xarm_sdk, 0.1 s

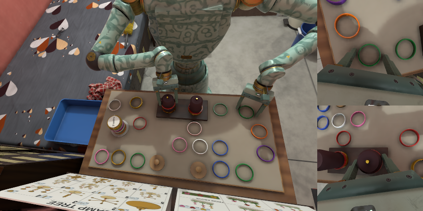R 447 -70 85, 51 12 -85, 22 -97 0, 68. L 441 299 31, 39 -17 -90, -39 -92 0, 78. Base. Camera 829 23 785, -45 -17 -88, -13 98 -12
right.set_servo_cartesian([447.1, -69.9, 84.9, -179.8, -31.4, 12.8])
right.set_gripper_position(523)
left.set_servo_cartesian([440.7, 298.6, 30.8, 179.9, -25.4, -23.0])
left.set_gripper_position(605)
base.move(0.0, 0.0, 0.0)

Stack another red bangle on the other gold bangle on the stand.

right.set_servo_cartesian([446.5, -69.8, 62.4, -179.7, -31.6, 12.8])
right.set_gripper_position(485)
left.set_servo_cartesian([440.1, 297.7, 26.3, 179.8, -25.4, -23.0])
base.move(0.1, 0.2, 0.0)
